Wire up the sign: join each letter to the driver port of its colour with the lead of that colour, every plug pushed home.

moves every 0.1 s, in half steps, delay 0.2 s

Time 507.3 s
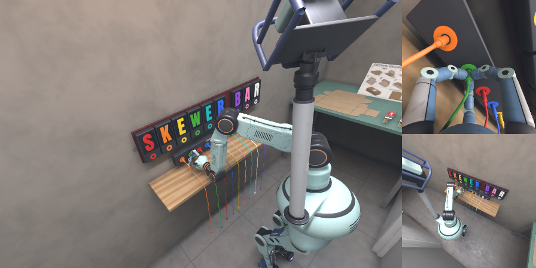C534 R463699481438503579567450555007t500488631i509505632m491506631e519611433

Rt500479502i520512503m480511504
Rt500482504i517510503m483510504
Rt500490503i511506502m489506503
Ri504502501
hold
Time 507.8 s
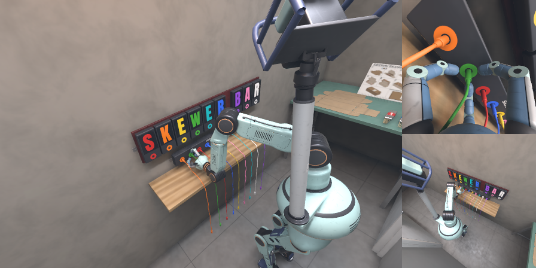C534 R463699481438503579567450555039t500471633i523513634m477513634e519611433

R503500494
R508500489
R518496479
R528492466
R533480461
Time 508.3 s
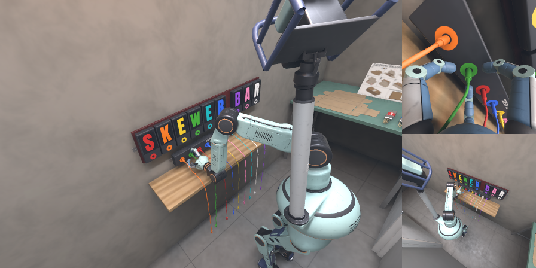C534 R464699480438503579567450555053t500465636i530517636m470517636e519611432

R531460463
R528440464
R528428464
R528426464
R528428466
